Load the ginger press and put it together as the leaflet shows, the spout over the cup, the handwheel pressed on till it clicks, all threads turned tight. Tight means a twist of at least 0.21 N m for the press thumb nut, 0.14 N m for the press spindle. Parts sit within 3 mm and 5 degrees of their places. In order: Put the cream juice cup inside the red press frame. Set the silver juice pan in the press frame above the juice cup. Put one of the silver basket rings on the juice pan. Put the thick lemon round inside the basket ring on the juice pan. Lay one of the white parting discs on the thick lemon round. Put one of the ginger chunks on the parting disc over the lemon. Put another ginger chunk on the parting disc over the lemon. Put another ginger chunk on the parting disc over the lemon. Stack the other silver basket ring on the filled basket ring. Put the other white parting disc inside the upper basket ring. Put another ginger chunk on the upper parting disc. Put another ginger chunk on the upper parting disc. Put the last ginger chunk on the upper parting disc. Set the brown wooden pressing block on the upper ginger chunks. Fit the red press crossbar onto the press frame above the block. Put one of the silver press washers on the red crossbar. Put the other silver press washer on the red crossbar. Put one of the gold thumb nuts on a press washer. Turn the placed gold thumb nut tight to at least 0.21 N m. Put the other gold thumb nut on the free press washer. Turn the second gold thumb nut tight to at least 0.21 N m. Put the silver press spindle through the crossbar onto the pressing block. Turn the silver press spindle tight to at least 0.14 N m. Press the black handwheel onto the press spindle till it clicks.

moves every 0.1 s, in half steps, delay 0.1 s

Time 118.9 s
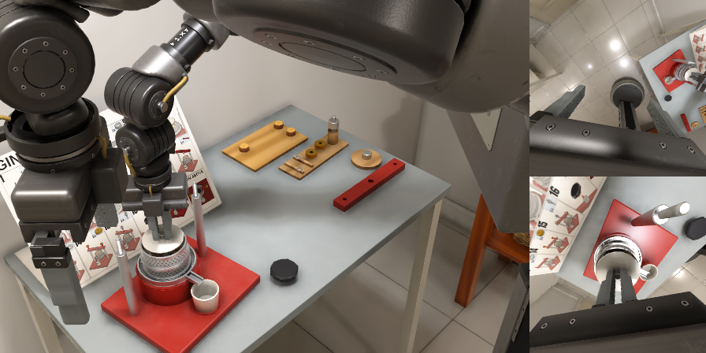C537 R448689456500600500600500505011e486589492 L458598349500600500502500600110e508516314

hold
hold
R500504500
R498508500
R500512500
R500510500
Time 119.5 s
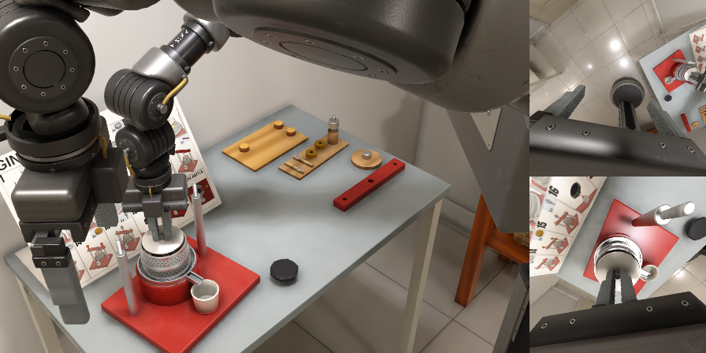C537 R448690456500600500600500505011e486590492 L458598349500600500502500600110e508516314

R500510502
R500510500
R500512500
R500512500
R500510500
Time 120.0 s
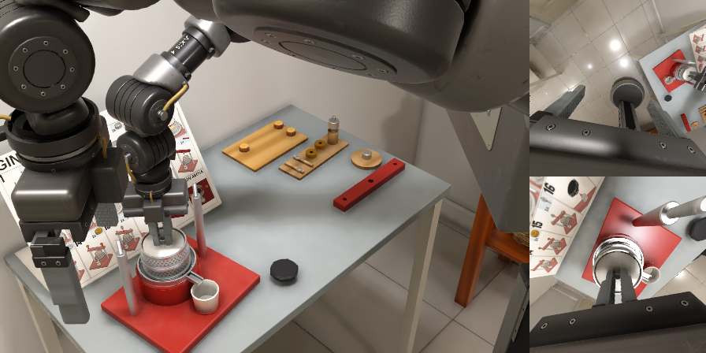C537 R447692456500600501600500505011e486592491 L458598349500600500502500600110e508516314

R500510500
R500510500
R500512500
R500512500
R500512500
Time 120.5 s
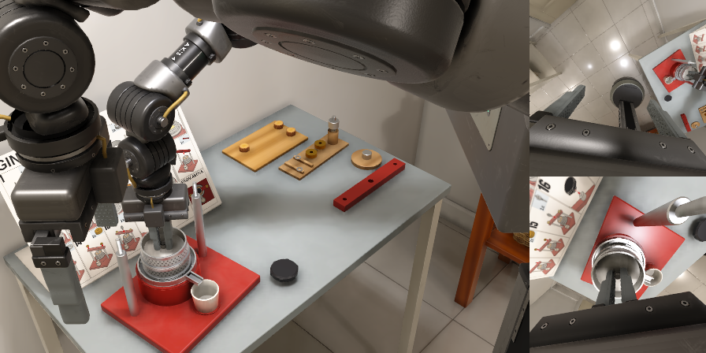C537 R447695456500600500600500505011e487594490 L458598349500600500502500600110e508516314

R502510500
R502510500
R500510500
R500510500
R500508500
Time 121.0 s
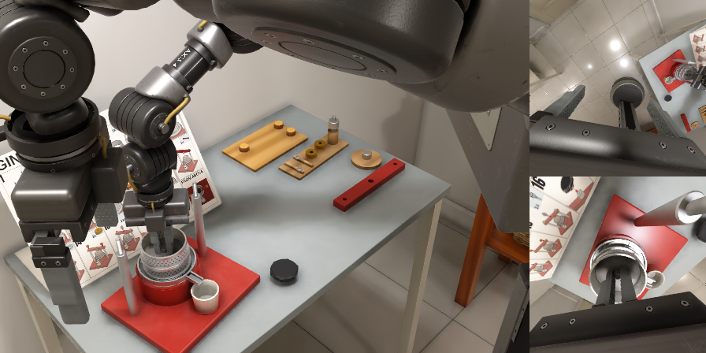C537 R447698456500600500600500505011e487596489 L458598349500600500502500600110e508516314

R500504500500500500513
hold
hold
hold
hold
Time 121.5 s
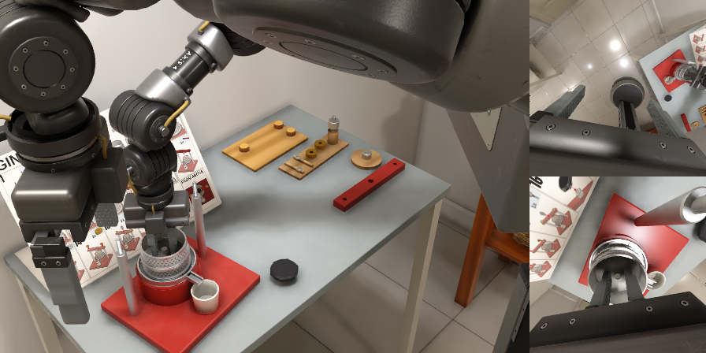C537 R447699456500600500600500505024e488596488 L458598349500600500502500600110e508516314

hold
R500480502
R500458502
R499428504
R502414513
R502408537e494432560
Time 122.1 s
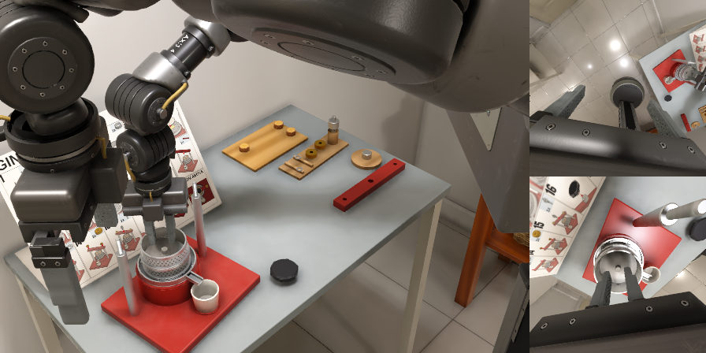C537 R447689456500600500600500505024e487592491 L457598349500600500502500600110e508516314

R503416563498502500513e499438577
R503438592498508498500e510452587
R502462608498514498500e517468588
R505482616500518498500
R508490619500518500500
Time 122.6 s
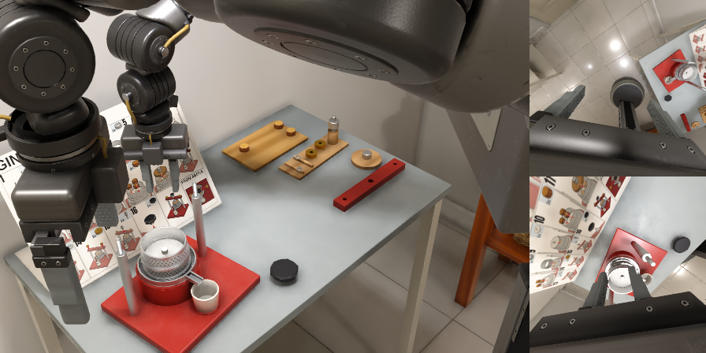C537 R448674475500600500600500499037e488578510 L458598349500600500502500600110e508516314

R517494616500518500500
R528496612500516500500
R538498612500516500500
R547498607500516500500
R556500603500518500500
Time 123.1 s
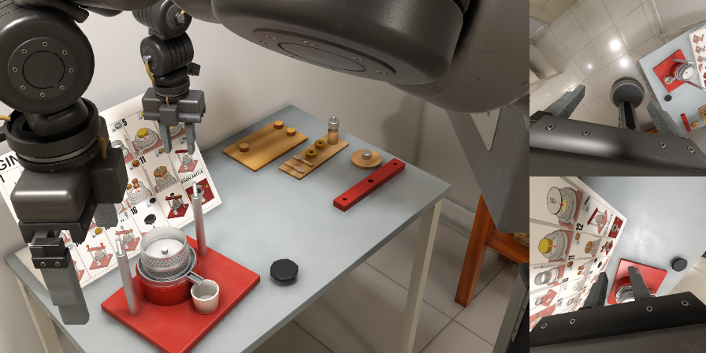C537 R454672503500600500599500484037e497577533 L458598349500600500502500600110e508516314

R562502600500518500500e565492584
R566504599500518500500e566490578
R567502597500516498500e573492573
R569502597500518498500e577496570
R567502597500518500500
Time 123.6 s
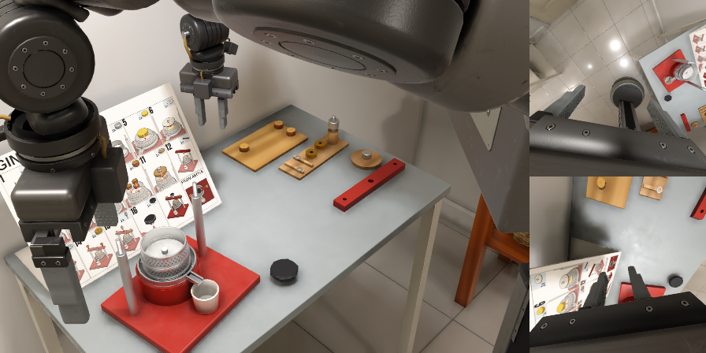C537 R469673528500600500595500470037e514575553 L458598349500600500502500600110e508516314

R567502597500516500500
R567502597500516500500
R569502597500516500500
R568502599500518500500
R569502597500518498500
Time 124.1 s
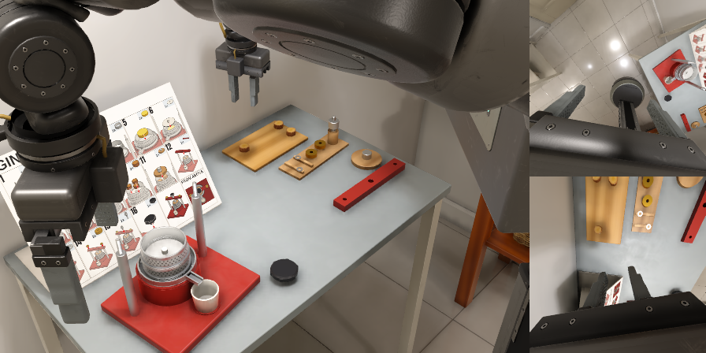C537 R486673552499600500590500456037e534575568 L458598349500600500502500600110e508516314

R567502597500518498500
R565504596500516500500
R565506596502516500500
R565516594502518500500
R564532590500518500500
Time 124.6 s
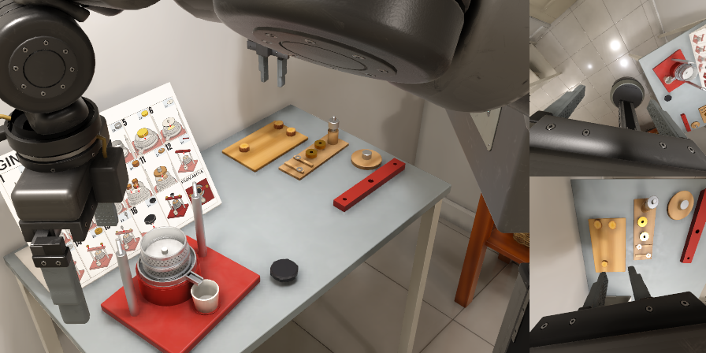C537 R502675575500600500583500444037e553574575 L458598349500600500502500600110e508516314

R552558576500518500500
R539582557500516500500e490520496
R523602534502516500500
R509608516502516500500
R503604505500516500500
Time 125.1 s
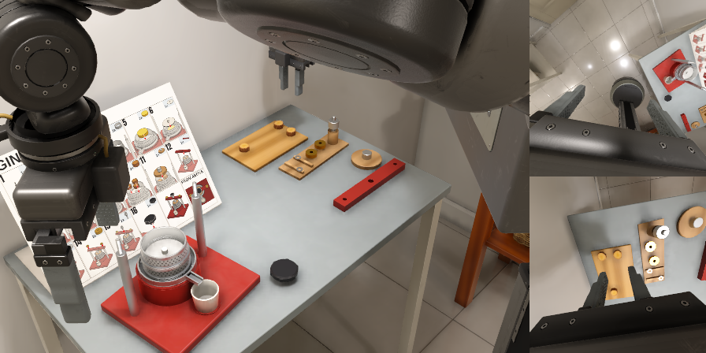C537 R512693590500600500573500432037e556579575 L458598349500600500502500600110e508516314

R502592500500512500500
R500568498
R500544498502504502500
R500520498
R500508498
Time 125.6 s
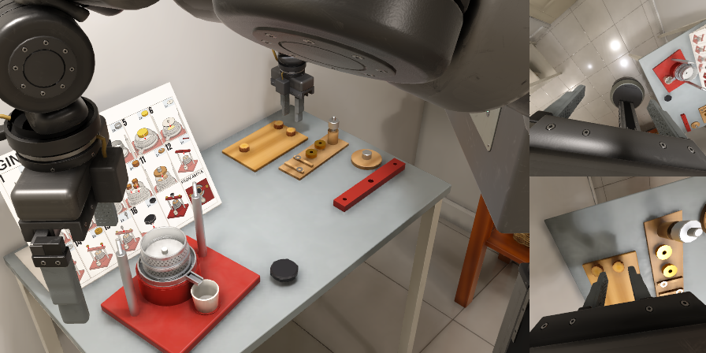C537 R513710591500600500568500427037e547591571 L457598349500600500502500600110e508516315

hold
hold
hold
R500512500
R502526500
R502540500
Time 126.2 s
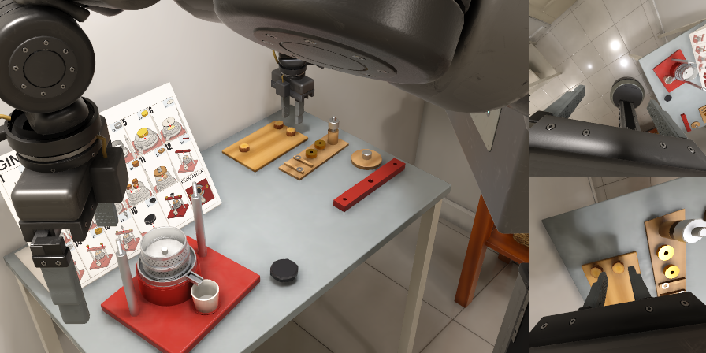C537 R513712590499600500568500427037e547592570 L458598349500600500502500600110e508516315

R500542500
R498538500
R498528500
R502514500
hold
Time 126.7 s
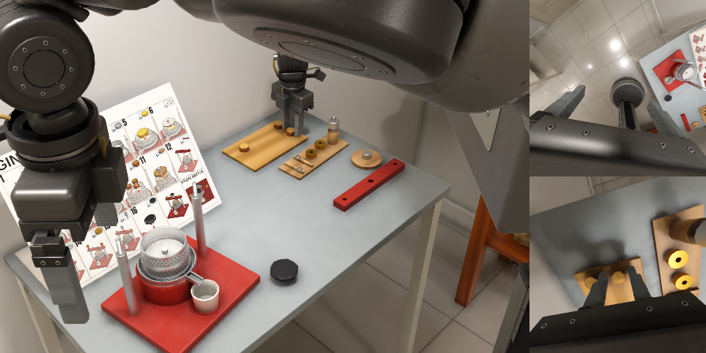C537 R513721590500600500568500427037e543600566 L457598349500600500502500600110e508516315

hold
hold
R500500500500500500483
hold
hold
hold
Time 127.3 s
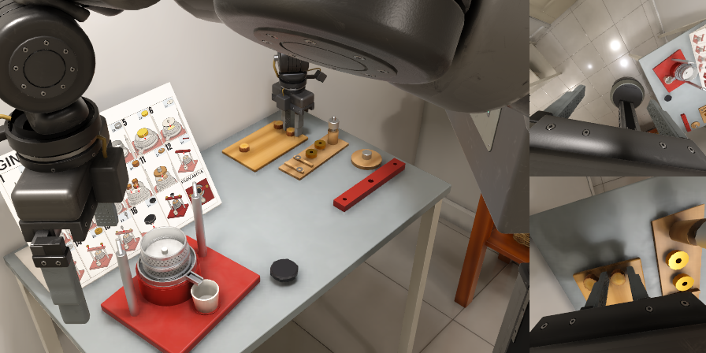C537 R513721590500600500568500427026e543601566 L458598349500600500502500600110e508516315

hold
hold
R500480500
R496458497
R487434482500498498500
R474426459e507438519
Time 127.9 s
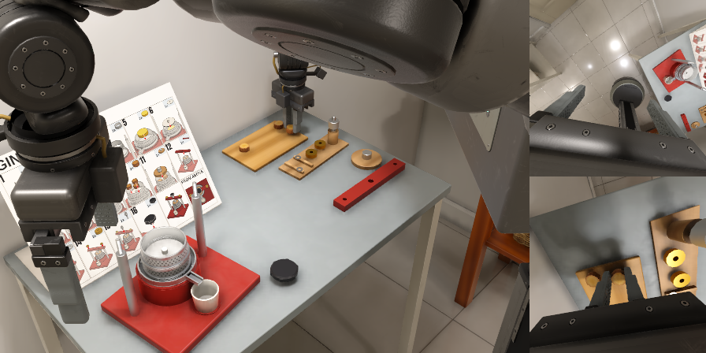C537 R513718590499600500568501426024e544597568 L457598349500600500502500600110e508516315

R456434434498492500500e494448511
R445450416498488500500e478468500
R435466404500484498500e466484488
R432476401500484500500e454492482
R432480399500484500500
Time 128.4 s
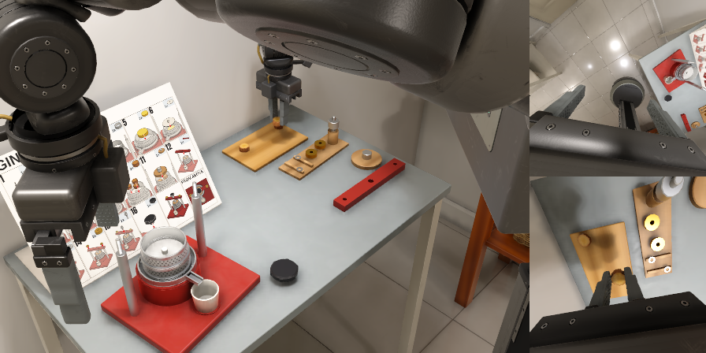C537 R502704574500600500573500432024e542587570 L458598349500600500502500600110e508516315

R436482400500484500500
R434480400500484500500
R434480400500484500500
R434480400500484500500
R434480401500484500500
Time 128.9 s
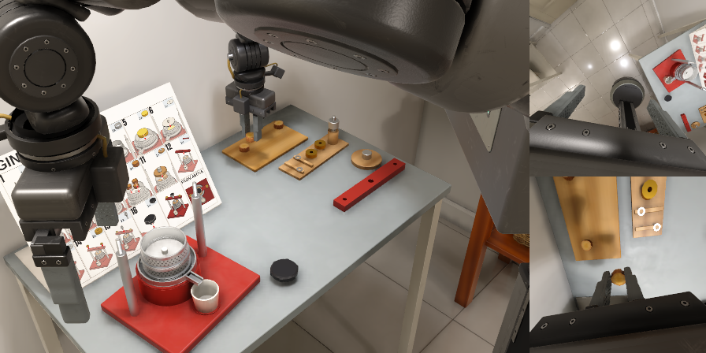C537 R486699550500600500582500442024e529587563 L458598349500600500502500600110e508516315

R434482400498484498500e425496441
R434482400498484498500
R434480400500484500500
R434480400500484500500
R434480400500484500500
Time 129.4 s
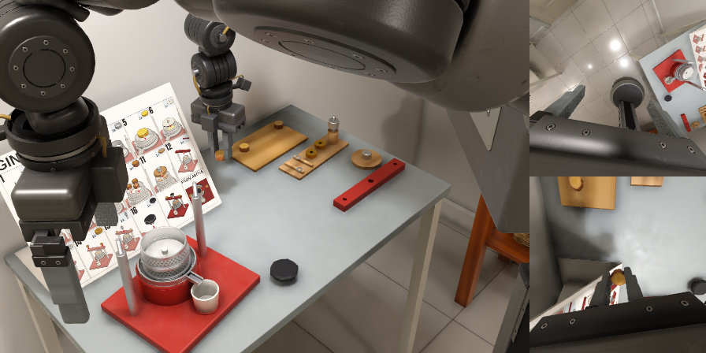C537 R469694526501600500589499454024e511587548 L457598349500600500502500600110e508516315

R434480400500486500500
R438480398502486502500
R445482393500484502500e442492409
R454484389500484500500e451492406
R462484388500484500500
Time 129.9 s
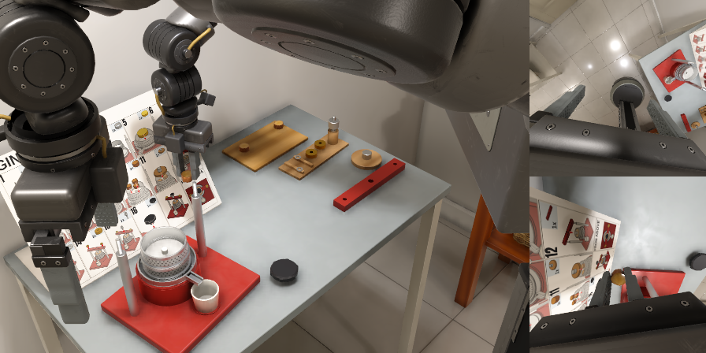C537 R454690501500600500594500466024e496586528 L457598349500600500502500600110e508516315

R473486382500484500500
R484488380500484502500
R492490381500484502500
R496494382500484500500
R498498392500486500500
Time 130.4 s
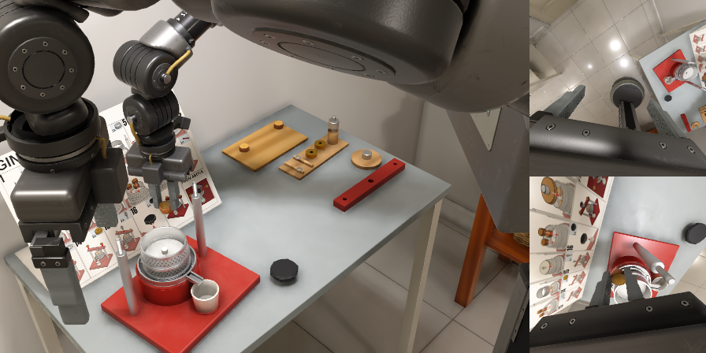C537 R447686472500600500598500479024e488586506 L457598349500600500502500600110e508516314

R500504405500488500500
R501512435e494506438
R500516462
R498512486
hold
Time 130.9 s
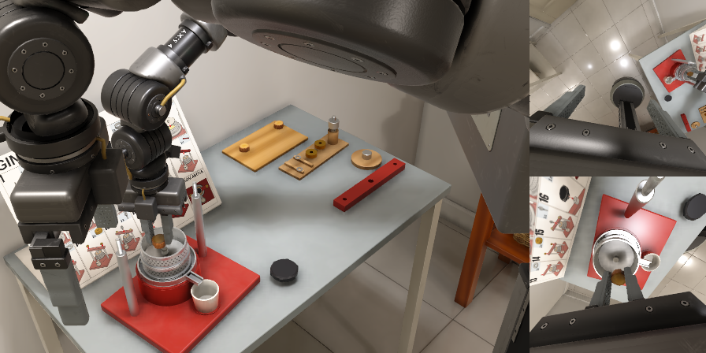C537 R447688452500600500599500487024e486588488 L457598349500600500502500600110e508516314

hold
hold
hold
hold
R502504500
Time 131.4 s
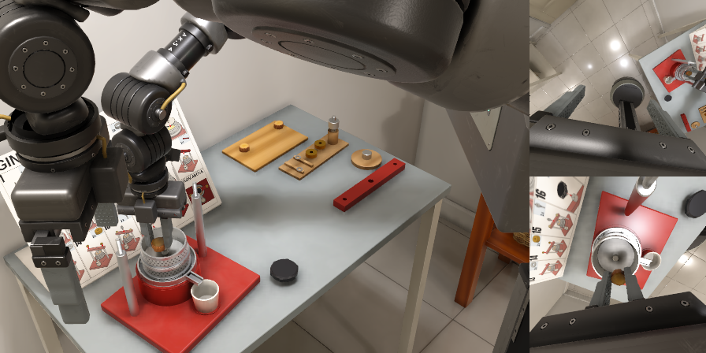C537 R447689451500600500599500487024e486589488 L458598349500600500502500600110e508516314

R502508502
R500512502
R500512500
R500512498
R500512500
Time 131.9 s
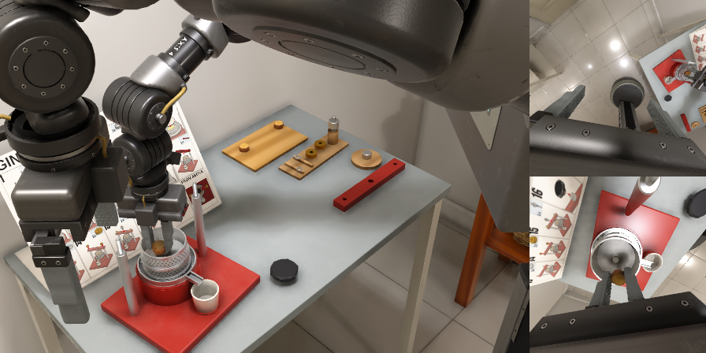C537 R447691451500600500599500487024e486590487 L458598349500600500502500600110e508516314

R500512500
R502512500
R502510500
R500510500
R500512500
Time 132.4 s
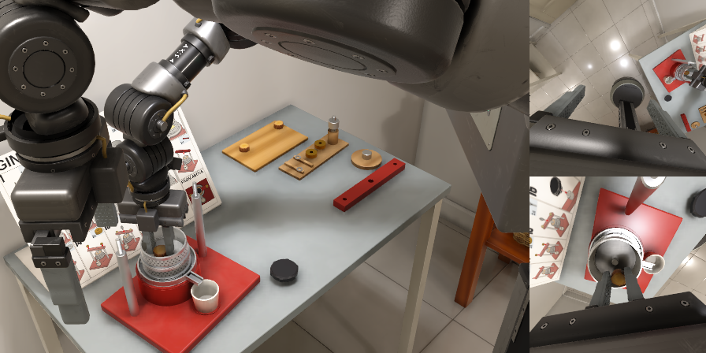C537 R447694451500600500599500487024e486592486 L458598349500600500502500600110e508516314

R500512500
R500512500
R500512500
R500512500
R500510500
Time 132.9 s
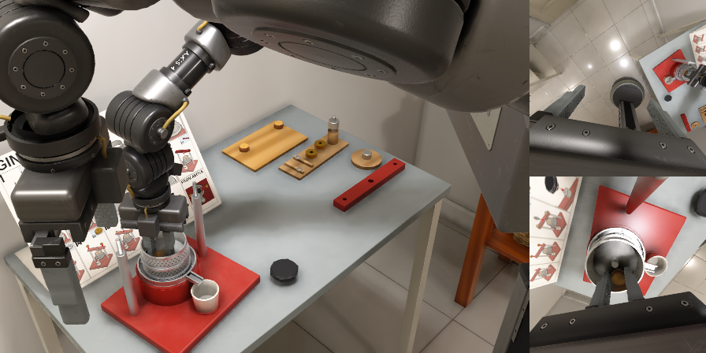C537 R447697451500600500599500487024e487594484 L458598349500600500502500600110e508516314

hold
R502502500500500500510
R500500500500500500506
hold
hold
